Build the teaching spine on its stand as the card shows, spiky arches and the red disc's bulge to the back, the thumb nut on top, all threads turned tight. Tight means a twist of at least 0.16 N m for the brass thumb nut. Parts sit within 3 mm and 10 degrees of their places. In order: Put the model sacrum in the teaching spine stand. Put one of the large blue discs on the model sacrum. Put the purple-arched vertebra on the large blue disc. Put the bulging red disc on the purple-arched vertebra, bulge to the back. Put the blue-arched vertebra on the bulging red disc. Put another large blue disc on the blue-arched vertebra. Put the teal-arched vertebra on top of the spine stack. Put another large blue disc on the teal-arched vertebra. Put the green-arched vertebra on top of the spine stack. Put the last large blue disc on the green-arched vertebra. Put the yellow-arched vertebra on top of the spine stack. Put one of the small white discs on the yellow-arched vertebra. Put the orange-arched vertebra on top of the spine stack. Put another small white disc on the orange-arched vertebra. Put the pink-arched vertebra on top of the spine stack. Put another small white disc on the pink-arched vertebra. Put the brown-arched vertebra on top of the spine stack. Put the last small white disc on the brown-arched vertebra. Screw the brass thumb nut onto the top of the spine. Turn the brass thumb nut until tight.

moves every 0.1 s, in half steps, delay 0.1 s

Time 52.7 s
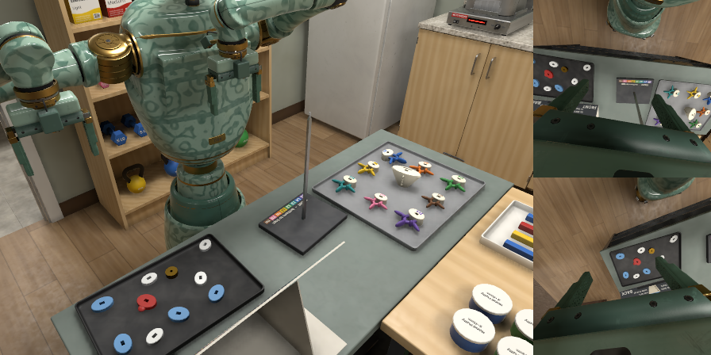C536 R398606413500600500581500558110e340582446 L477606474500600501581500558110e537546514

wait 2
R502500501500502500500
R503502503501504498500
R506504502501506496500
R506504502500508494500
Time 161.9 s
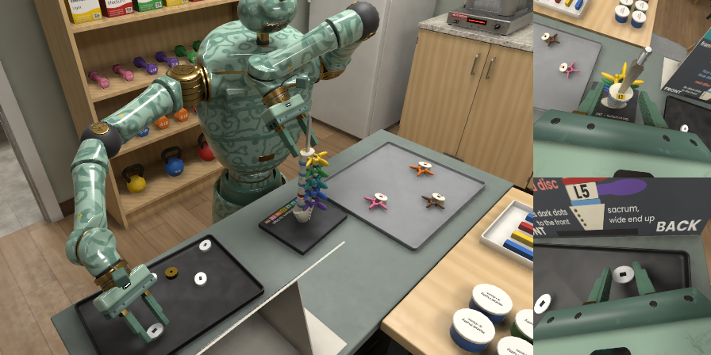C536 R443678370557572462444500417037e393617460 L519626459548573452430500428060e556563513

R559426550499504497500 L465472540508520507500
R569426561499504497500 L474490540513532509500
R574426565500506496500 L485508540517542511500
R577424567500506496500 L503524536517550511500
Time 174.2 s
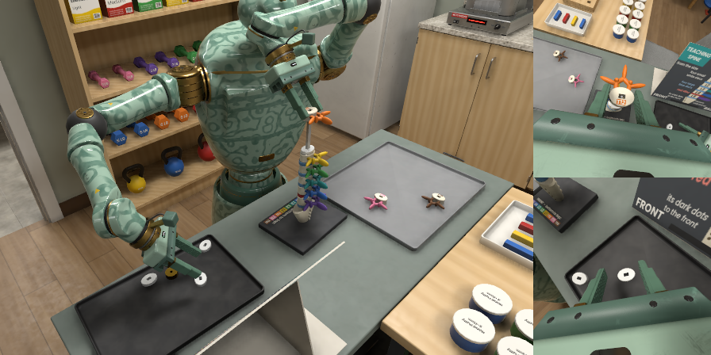C536 R458676408568573510515500401055e388615464 L522606456549573452430500428040e559559518

R508542502 L499570502
R504532500e512506491 L499564502
R502522501500500500500 L499552502
R502512501 L499534502
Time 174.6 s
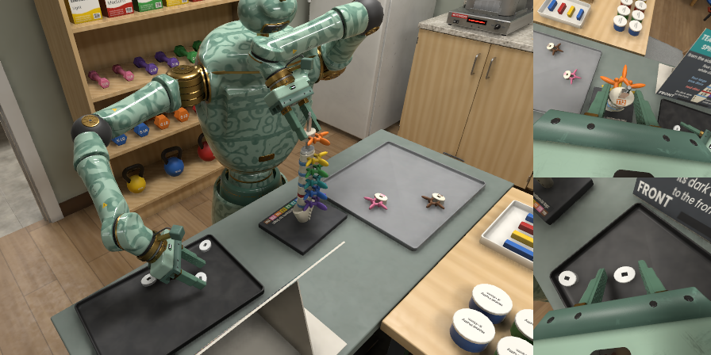C536 R459684408567573511516500401055e390617462 L522620456549573452430500428040e560565513

L499520502
L499508502
hold
hold
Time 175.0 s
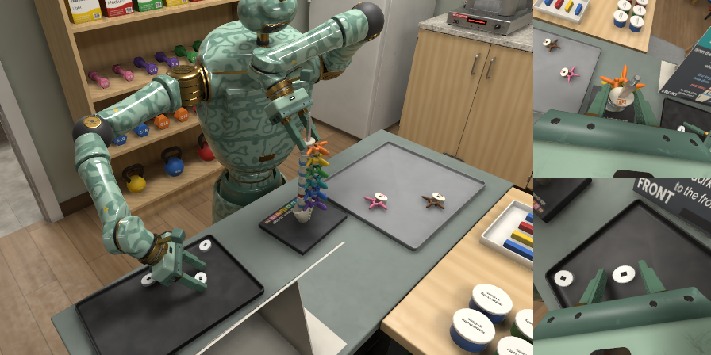C536 R460685408567573511516500401055e390617462 L522624456549573452430500429040e560566512

R499502502500500500475 L500500500
hold
hold
hold
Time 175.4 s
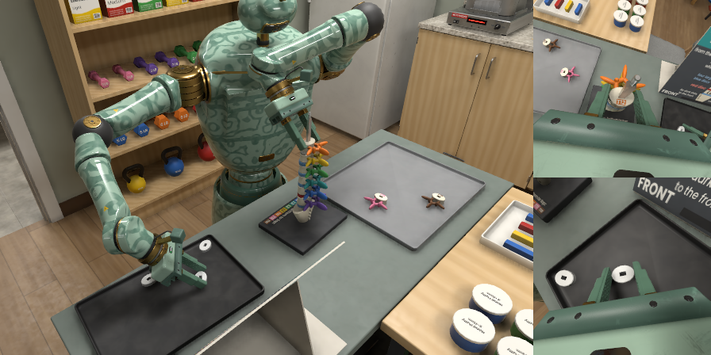C536 R460685409568573511516500401037e390617462 L522624456549573452430500429040e560566512

hold
hold
R500502500499500502490
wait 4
L500500500500500500518
hold
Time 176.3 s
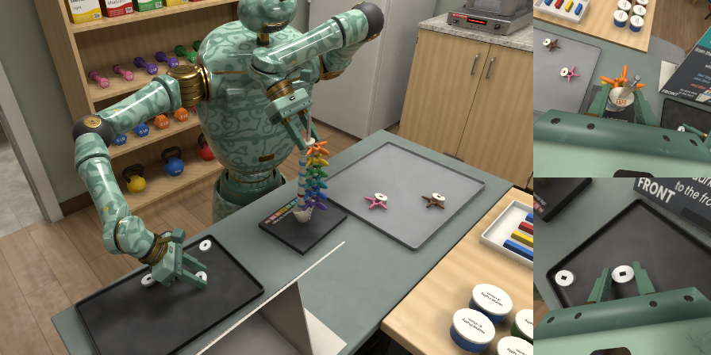C536 R460685409567573511516500401037e391617462 L522624456549573452430500429040e560566512

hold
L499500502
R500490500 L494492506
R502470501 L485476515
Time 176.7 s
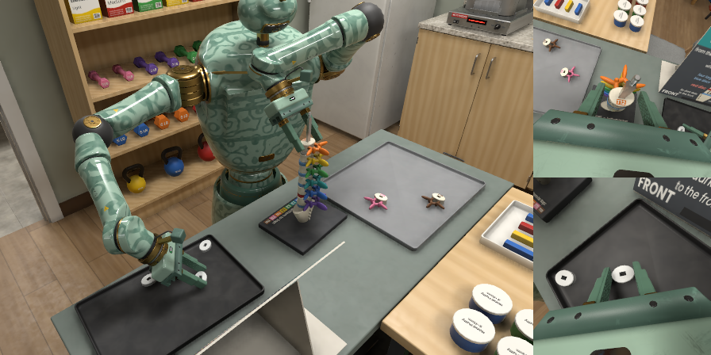C536 R460685409567573511516500401037e390617462 L522624456549573452430500428058e559566512

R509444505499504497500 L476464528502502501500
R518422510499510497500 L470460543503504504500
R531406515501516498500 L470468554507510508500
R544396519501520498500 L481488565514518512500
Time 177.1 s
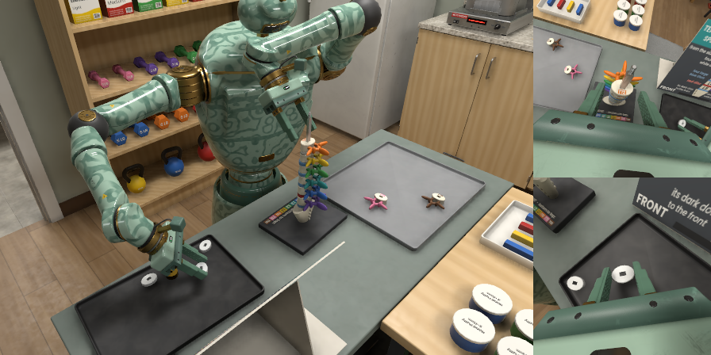C536 R462673410568573507511500401038e386612465 L517617463546575452428500430058e559561516

R556392523502524496500 L505516566519528515500
R561388526500528496500e488462514 L529542564523538517500
R565390526500532496500 L557558549524546515500
R570392527500534496500 L580566528520550509500
